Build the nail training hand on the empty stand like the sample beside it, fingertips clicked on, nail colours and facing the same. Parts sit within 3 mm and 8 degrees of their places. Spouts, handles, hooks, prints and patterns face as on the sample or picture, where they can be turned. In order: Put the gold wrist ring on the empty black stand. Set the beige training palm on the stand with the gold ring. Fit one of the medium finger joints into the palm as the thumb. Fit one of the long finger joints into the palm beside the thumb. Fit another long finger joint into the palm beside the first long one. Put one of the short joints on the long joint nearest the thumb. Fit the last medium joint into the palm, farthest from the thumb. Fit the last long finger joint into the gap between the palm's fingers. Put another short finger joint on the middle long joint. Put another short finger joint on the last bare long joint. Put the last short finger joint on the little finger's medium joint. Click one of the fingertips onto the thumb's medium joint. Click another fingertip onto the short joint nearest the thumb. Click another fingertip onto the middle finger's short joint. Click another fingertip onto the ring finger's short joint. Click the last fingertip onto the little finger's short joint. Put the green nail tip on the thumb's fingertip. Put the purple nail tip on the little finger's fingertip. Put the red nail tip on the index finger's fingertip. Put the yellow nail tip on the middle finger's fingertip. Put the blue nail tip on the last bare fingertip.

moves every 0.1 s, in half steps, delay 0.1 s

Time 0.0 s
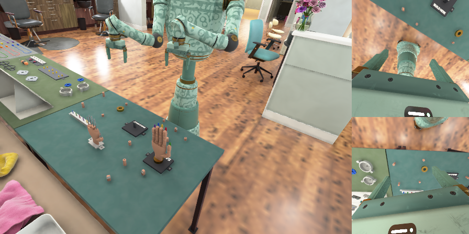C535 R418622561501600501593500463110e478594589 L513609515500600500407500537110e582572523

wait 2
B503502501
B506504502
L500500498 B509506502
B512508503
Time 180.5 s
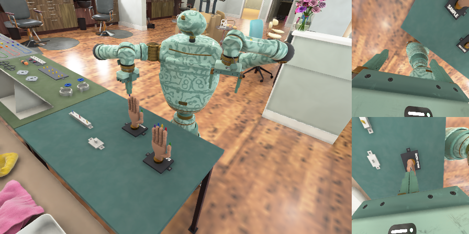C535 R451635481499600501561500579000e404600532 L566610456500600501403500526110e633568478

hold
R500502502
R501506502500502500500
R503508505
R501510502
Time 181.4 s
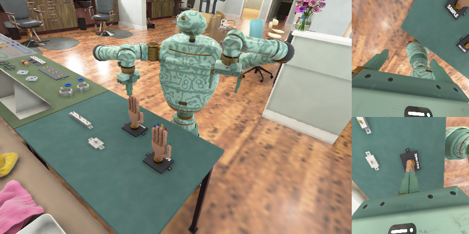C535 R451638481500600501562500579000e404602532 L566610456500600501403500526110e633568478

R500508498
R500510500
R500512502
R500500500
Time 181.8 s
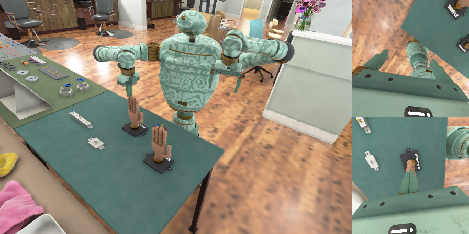C535 R450640481500600501562500579000e404603533 L566610456500600501403500526110e633568478

R500496500
hold
hold
hold
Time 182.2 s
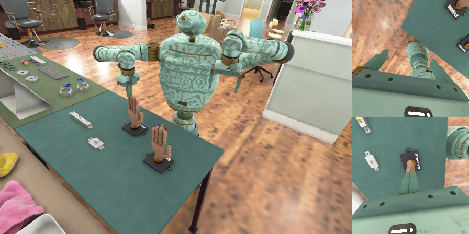C535 R450640481500600501562500579000e404603532 L566610456500600501403500526110e633568478

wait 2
R501496502
R501490502
R500490502
R498494500
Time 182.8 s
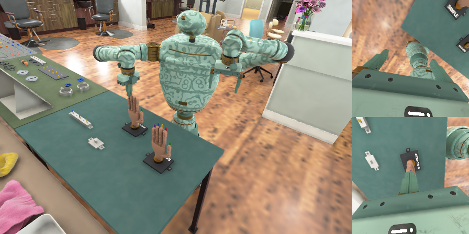C535 R450639481500600501562500579000e404602532 L566610456500600501403500526110e633568478

R498500500
R500504500
R502508500
R501510502
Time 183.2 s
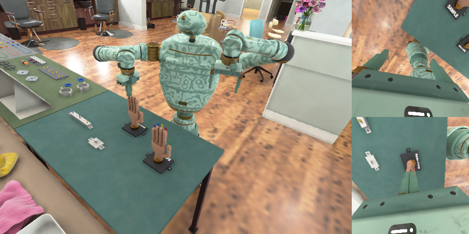C535 R450640481500600501562500578000e404602532 L566610456500600501403500526110e633568478

R501512502
R501512502
R500498500
hold
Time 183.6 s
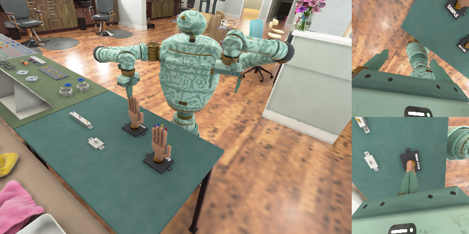C535 R450641481499600501562500578000e404603533 L566610456500600501403500526110e633568478

hold
hold
hold
hold
hold
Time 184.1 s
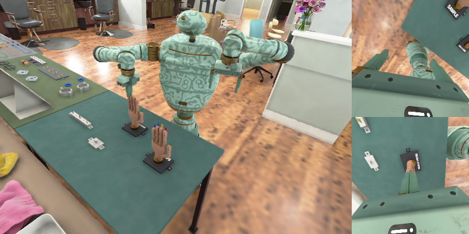C535 R450641481500600501562500579000e404603532 L566610456500600501403500526110e633568478

hold
R500504502
R500508502
R501510502
R501512502
